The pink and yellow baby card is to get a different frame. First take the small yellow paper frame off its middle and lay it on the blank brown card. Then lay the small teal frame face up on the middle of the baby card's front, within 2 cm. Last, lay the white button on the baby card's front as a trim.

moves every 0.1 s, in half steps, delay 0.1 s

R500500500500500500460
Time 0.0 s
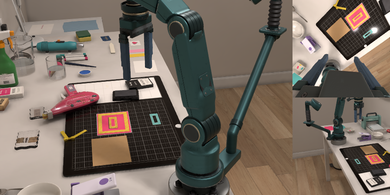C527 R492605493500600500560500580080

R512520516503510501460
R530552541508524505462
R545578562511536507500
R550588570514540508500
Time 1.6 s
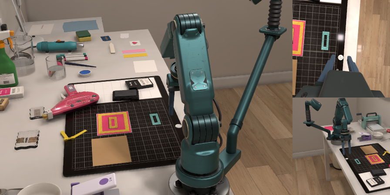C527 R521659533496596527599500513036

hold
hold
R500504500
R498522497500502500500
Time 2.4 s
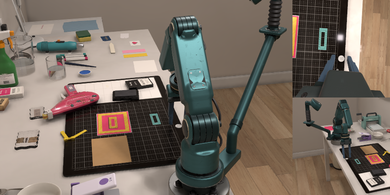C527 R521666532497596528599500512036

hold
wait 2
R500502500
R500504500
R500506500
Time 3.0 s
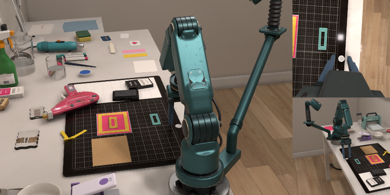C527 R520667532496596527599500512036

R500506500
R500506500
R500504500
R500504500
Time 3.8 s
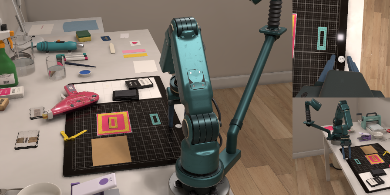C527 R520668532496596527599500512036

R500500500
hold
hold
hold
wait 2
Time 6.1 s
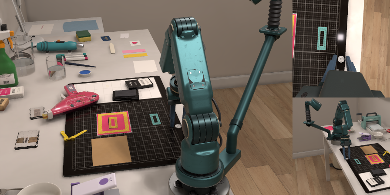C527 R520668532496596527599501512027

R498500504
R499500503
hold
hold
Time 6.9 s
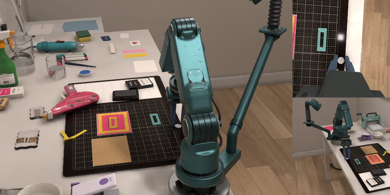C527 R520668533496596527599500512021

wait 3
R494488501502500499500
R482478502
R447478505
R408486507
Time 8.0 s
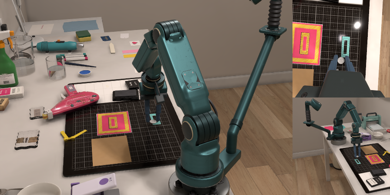C527 R497664535498596528599499512021

R374496509
R377498510
R399510508
R426522506
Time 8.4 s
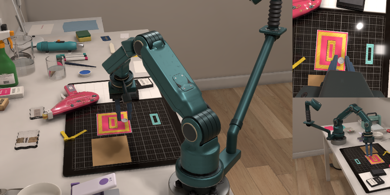C527 R475664536498596528599499511021

R457520503
hold
hold
hold
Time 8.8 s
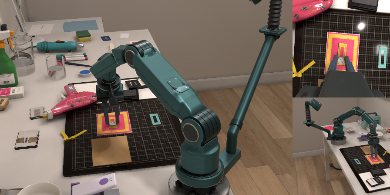C527 R468667537498596528599499512021

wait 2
R501502502
R501504502
R500506500
R500506500
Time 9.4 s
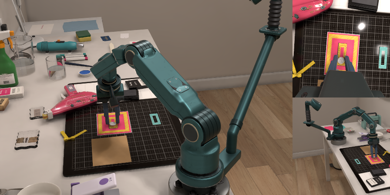C527 R468667537497596528599500512021

R500506500
R500506500
R500506500
R500508500
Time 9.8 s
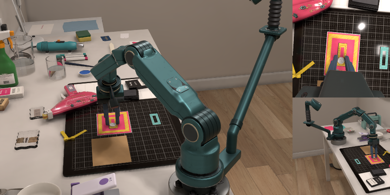C527 R468668537497596528599500512021

R500500500
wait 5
R500498500
R501494497497500499500
R504494483489500497500
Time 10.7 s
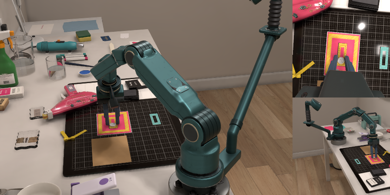C527 R468668537497596527599500512021

R507498470477500497500
R508500460470500497500
R507500458468500498500
R506498471478500499500
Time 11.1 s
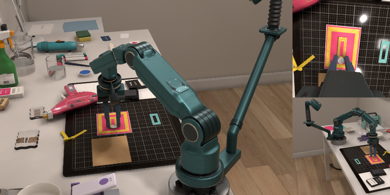C527 R469667532499599514599500512021

hold
hold
hold
R500504500
R500508500
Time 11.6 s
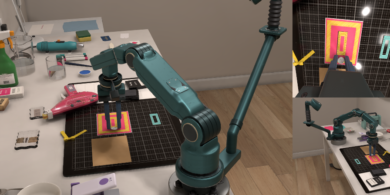C527 R470667529499600507599500512021

hold
hold
hold
R499500506
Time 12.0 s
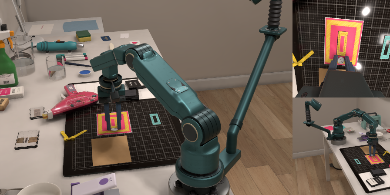C527 R470668529499600507599500512021

R499500510
R498500513
R498500513
R498500513
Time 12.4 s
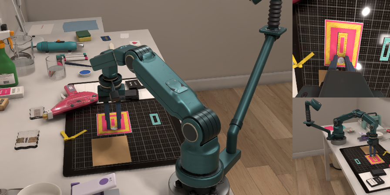C527 R469668531499600507599500512021

R498500513
hold
R500500504
hold
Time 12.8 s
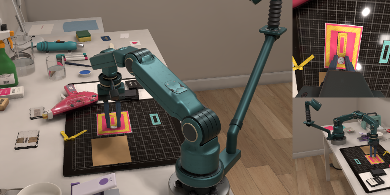C527 R469668532499600507599500512021

hold
hold
R500500500510502501500
R500500500520502502500
R499500498527500502500
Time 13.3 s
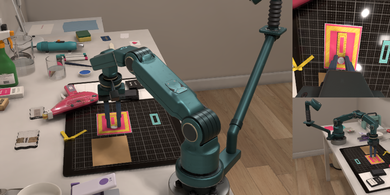C527 R469668533499599511599500511021

R501498497527500502500
R501498497518500503500
hold
hold
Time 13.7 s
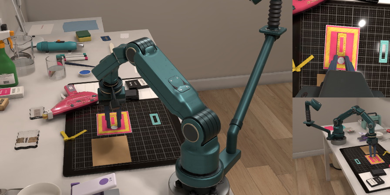C527 R469668532497597525599500511021

hold
R500502500
hold
R500502500
hold
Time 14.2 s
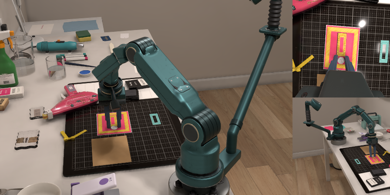C527 R469668532497597525599500511021

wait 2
R499500503
hold
R500500504
R500500504
R499500506
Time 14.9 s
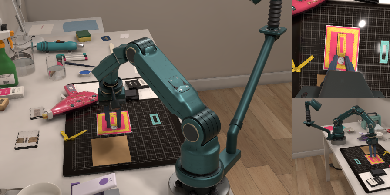C527 R469668533497597525599500511021

hold
R498500504
R499500503
R500500504
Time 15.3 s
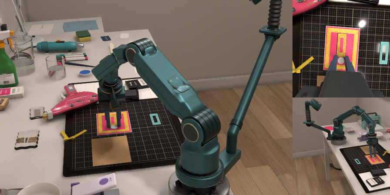C527 R469668533497597525599500511021

R500500504
R500498504
R499498503
R499498503
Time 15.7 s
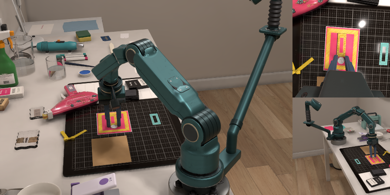C527 R469668534497597525599500511021

R498500504
R499498506
R499498506
R500496507
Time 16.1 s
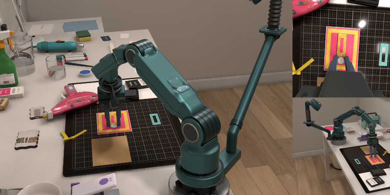C527 R469668535497597525599500511021

R500494507
R500494507
R505496509
R512496509
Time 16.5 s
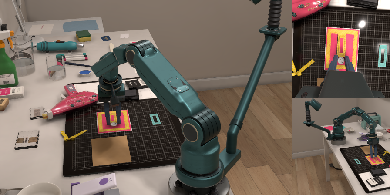C527 R469667536497597525599500511021

R518498510
R518496510
R516496511
R515496509
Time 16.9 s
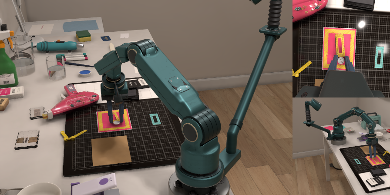C527 R471667538497597525599500511021

R517498508
R516498507
R517498508
R515498509
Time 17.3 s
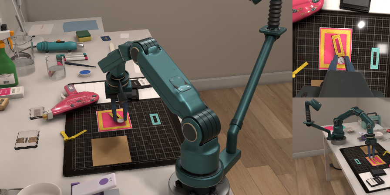C527 R474666540497597525599500511021

R515498509
R515498509
R516500511
R515502512
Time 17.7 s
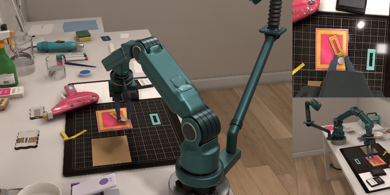C527 R477666541497597525599500511021

R513504513
R513506513
R513506513
R512506512502500499500
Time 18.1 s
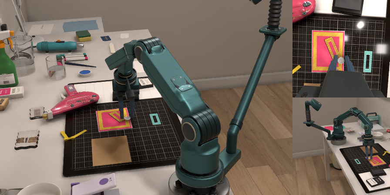C527 R480666544497597525599500511021

R507504507
R505504504
hold
hold
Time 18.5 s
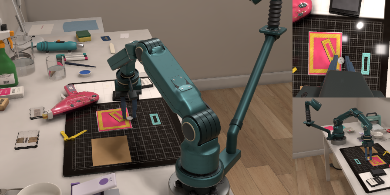C527 R481667545497597525599500511021

hold
R488498496500516500500
R475498494500532500500
R467500492500542500500
R467500492502544499500
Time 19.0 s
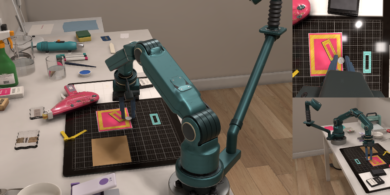C527 R479667545500597525600500502021

R467500492503544501500
R467498492503544501500
R469500491501546502500
R469500491501542502500
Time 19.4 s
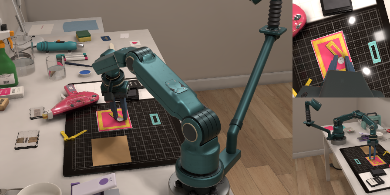C527 R473667543507596526597500474021

R479504492500528500500
R491508496500514500500
R497508499
hold
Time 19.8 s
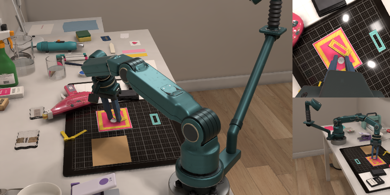C527 R469668542512596524590500455021

hold
hold
R501502502
R503502501
R507502503
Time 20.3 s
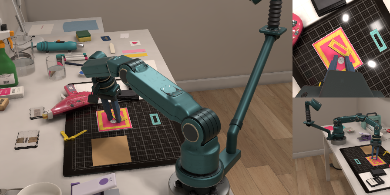C527 R469668542512596524589500455021

R512500504
R513500506
R513500506
R513500506
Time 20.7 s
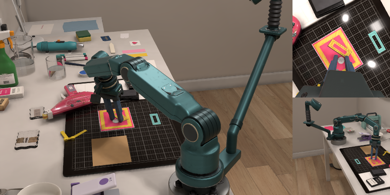C527 R471668543512596524589500455021

R515500505
R513500506
R510498505
R508498505
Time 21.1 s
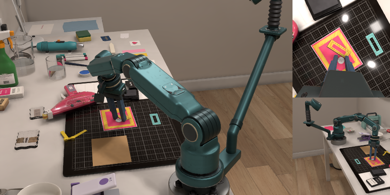C527 R474668544512596524589500455021

hold
hold
hold
R504500502
